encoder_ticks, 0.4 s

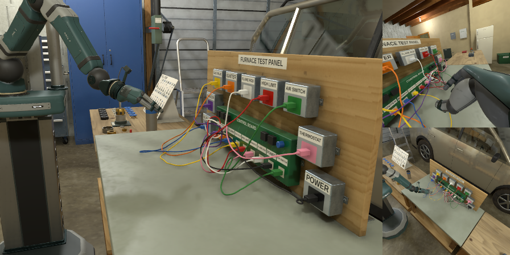R joints -46 36 110 -33 60, 499 513 183, 5 81 -59, 99 3 13, 18, tips 15 24 125, 16 70 125, 7 44 75. Torso joints 658. Base. Camera 1576 272 395, -92 31 -24, 32 95 0
1521,2461,3294,1676,2734,18,15,24,125,16,70,125,7,44,75,658,0,0,2048

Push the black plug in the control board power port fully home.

done
